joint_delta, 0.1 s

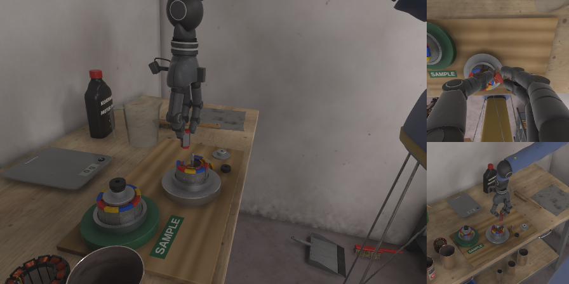R joints 115 15 -118 106 -64 17 -89, 710 16 152, 0 -2 -100, -3 -100 2, 16, tips 0 -21 176, 15 14 176, -15 21 178. Torso joints 762. Camera 494 572 399, 21 -88 -43, -96 -27 7

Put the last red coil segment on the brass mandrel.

R495488508510504498493485t500504499i500500500m500494498
